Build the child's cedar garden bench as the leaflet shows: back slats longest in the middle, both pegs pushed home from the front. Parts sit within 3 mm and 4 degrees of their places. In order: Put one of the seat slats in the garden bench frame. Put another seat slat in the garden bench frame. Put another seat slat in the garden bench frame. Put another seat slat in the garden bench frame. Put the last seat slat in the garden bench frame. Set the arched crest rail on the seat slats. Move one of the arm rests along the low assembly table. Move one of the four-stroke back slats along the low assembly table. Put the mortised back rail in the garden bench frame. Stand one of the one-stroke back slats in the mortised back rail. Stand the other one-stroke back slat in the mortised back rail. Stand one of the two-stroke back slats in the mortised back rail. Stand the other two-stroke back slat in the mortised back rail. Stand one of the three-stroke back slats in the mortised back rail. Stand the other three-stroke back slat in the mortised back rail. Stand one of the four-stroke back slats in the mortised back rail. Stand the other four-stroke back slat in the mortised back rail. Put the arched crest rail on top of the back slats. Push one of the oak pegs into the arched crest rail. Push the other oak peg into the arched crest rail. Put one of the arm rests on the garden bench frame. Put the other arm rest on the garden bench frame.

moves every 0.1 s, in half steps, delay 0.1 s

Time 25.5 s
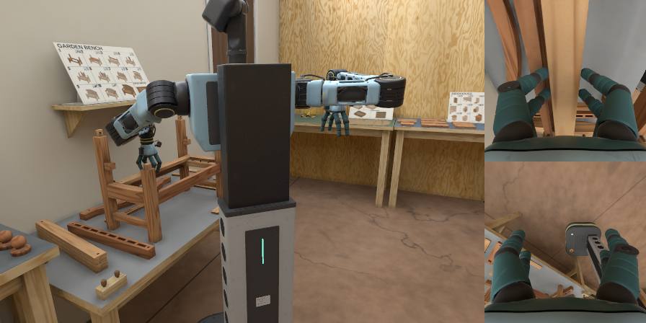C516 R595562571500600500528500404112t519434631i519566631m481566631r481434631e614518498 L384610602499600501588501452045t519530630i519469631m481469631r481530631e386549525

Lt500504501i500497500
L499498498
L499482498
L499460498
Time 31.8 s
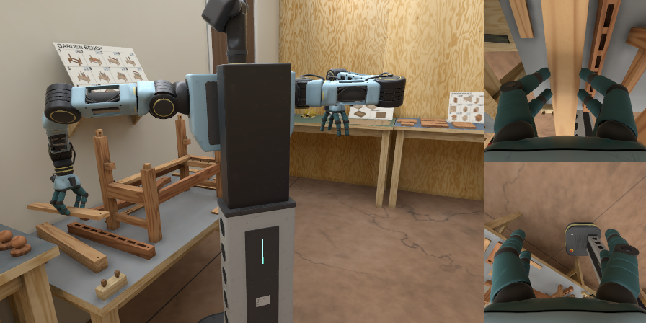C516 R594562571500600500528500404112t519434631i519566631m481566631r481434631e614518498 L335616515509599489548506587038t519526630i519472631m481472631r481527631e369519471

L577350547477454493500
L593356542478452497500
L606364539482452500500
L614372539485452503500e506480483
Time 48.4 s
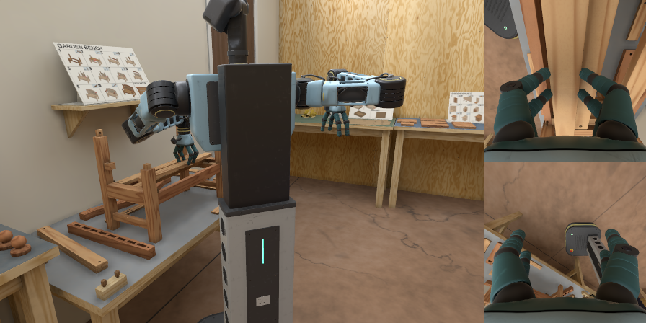C516 R595562571500600500528500404112t519434631i519566631m481566631r481434631e614518498 L428601605500600499412501548038t519527630i519472631m481472631r481527631e397549535

hold
hold
hold
hold
hold
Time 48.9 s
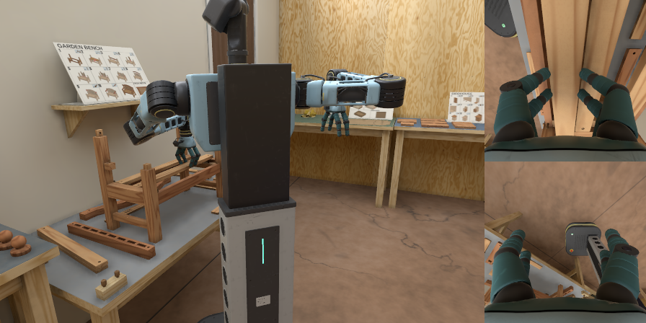C516 R595562571500600500528500404112t519434631i519566631m481566631r481434631e614518498 L430603605500600500412500548038t519527630i519472631m481472631r481527631e398550535

hold
L497498497
L497498495
hold
L497498495
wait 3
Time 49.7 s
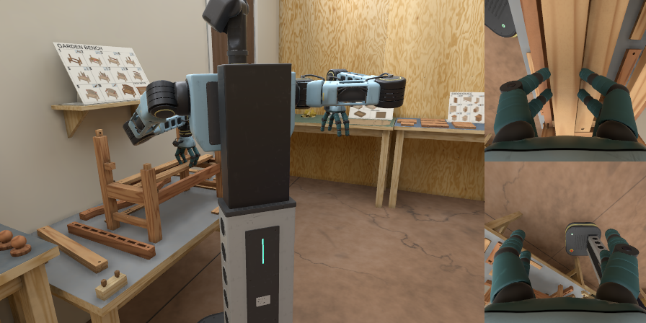C516 R595562571500600500528500404112t519434631i519566631m481566631r481434631e614518498 L429603605500600500412500548038t519527630i519472631m481472631r481527631e398550535

L508498494
L517498488498500500500
L529500482
L536502478499500498500
L540504477
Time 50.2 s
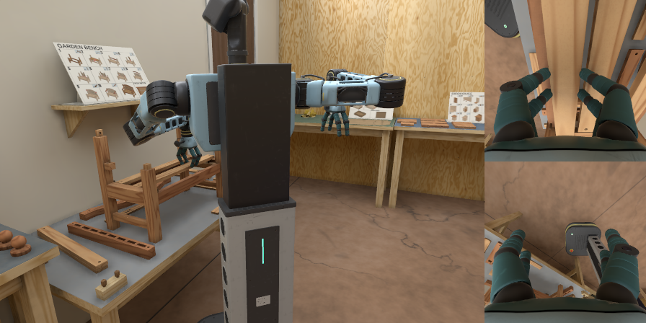C516 R595562571500600500528500404112t519434631i519566631m481566631r481434631e614518498 L431603604500600500412500548038t519527630i519472631m481472631r481527631e398551535

L543502475
L538502476
L534502479
L522502485
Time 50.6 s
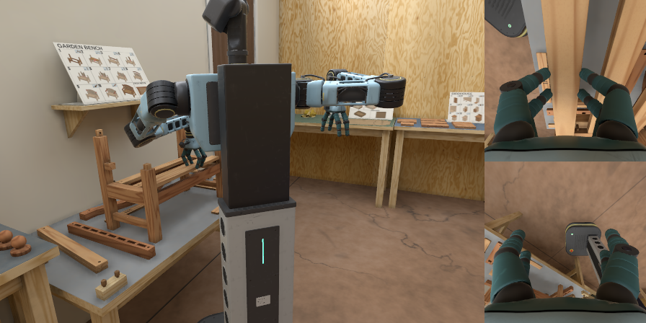C516 R595562571500600500528500404112t519434631i519566631m481566631r481434631e614518498 L438604600501600500412501548038t519527630i519472631m481472631r481527631e399553534

hold
hold
hold
Lt500477492r500463482
hold
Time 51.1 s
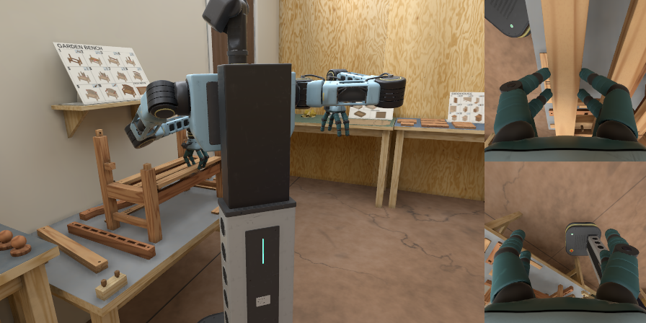C516 R595562571500600500528500404112t519434631i519566631m481566631r481434631e614518498 L441605599501600499412501548038t519527630i519472631m481472631r481527630e400553534

hold
L500502498
L500506498
L500510498
L499510498
L499512498
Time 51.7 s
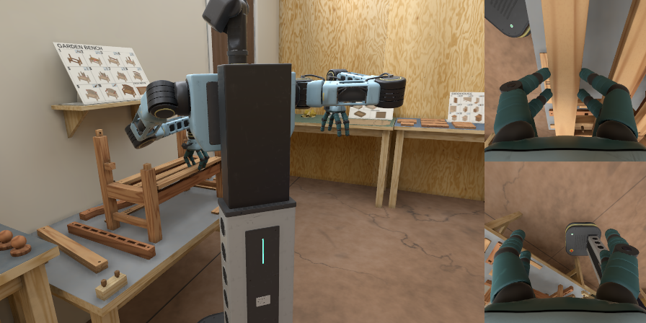C516 R595562571500600500528500404112t519434631i519566631m481566631r481434631e614518498 L441605599501600499412501548038t519527630i519472631m481472631r481527630e400554534

L499512498
L499512498
L499512498
L499512498
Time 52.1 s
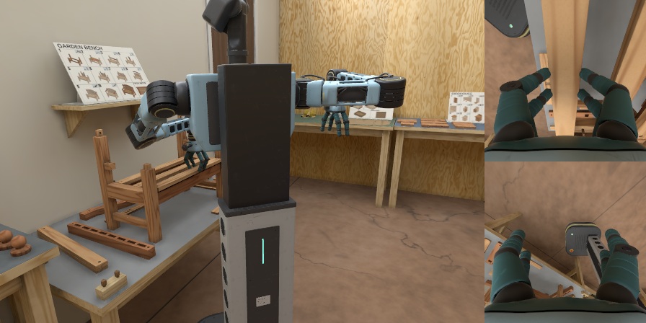C516 R595562571500600500528500404112t519434631i519566631m481566631r481434631e614518498 L441607599501600499412501548038t519527630i519472631m481472631r481527630e400554534

L499512498
L499512498
L499512498
hold
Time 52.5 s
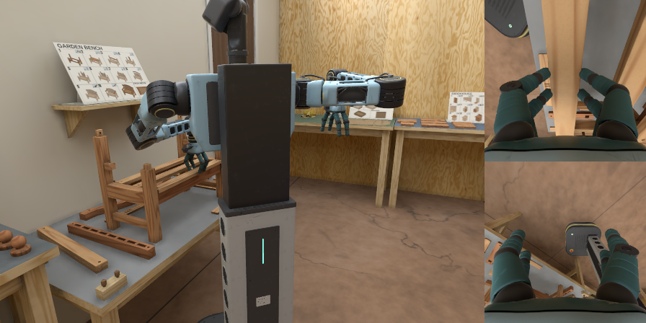C516 R595562571500600500528500404112t519434631i519566631m481566631r481434631e614518498 L441610599501600499412501548038t519527630i519472631m481472631r481527630e400555534

hold
hold
hold
L499498498
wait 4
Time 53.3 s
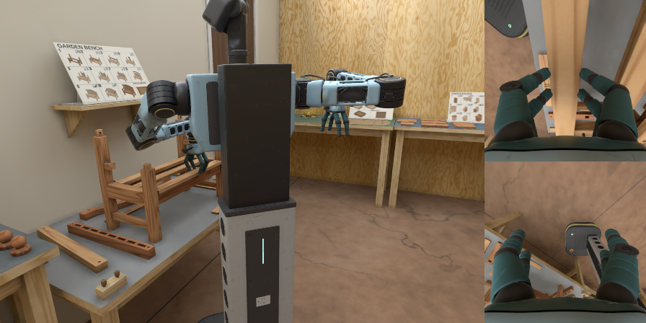C516 R595562571500600500528500404112t519434631i519566631m481566631r481434631e614518498 L441610599501600499412501548038t519527630i519472631m481472631r481527630e401555534

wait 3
Lt500483495i500529489m500528490r500473490
Lt500495499i500509498m500509498r500492498
Lt500501500i500499500m500499500r500501500
Lt500503500i500497500m500497500r500503500
Lt500505500i500495500m500495500r500505500
Lt500507500i500493500m500493500r500507500
Lt500506501i500495500m500495500
Lt500503501
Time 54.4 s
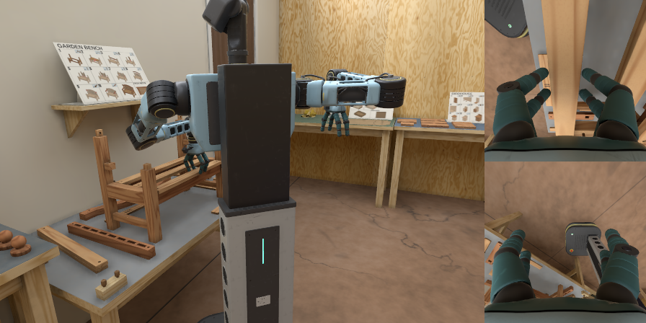C516 R595562571500600500528500404112t519434631i519566631m481566631r481434631e614518498 L441610599501600499412501548050t519532630i519467631m481467631r481532630e401555534

L499494498
L499476498
L495454495500502500500
L482432481498510501500
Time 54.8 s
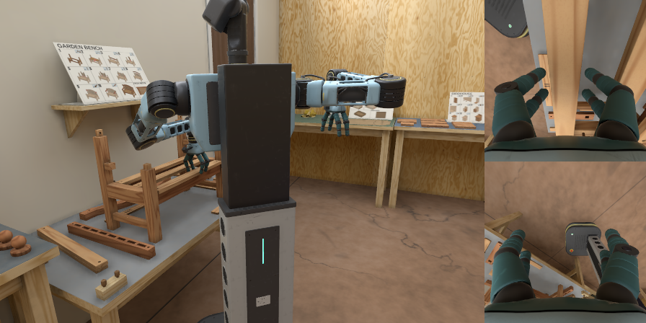C516 R595562571500600500528500404112t519434631i519566631m481566631r481434631e614518498 L441609599501600499412501548055t519536631i519464631m481464631r481536631e400555534

L462426462495522503500
L429450432493540504500
L400482407490554506500
L380504390489564504500
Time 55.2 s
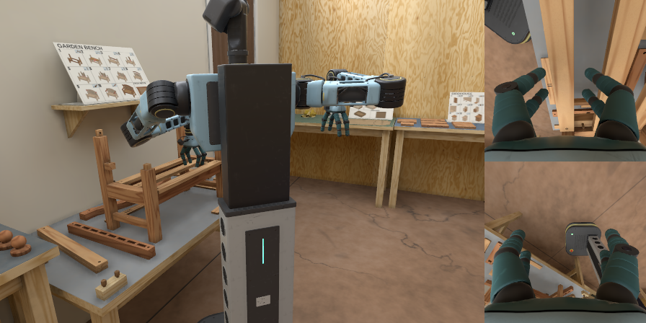C516 R595562571500600500528500404112t519434631i519566631m481566631r481434631e614518498 L436599595500600498417501555055t519536631i519464631m481464631r481536631e395551532

L367508381487568501500
L364498378489570495500
L362486380490572491500
L362478380493572488500
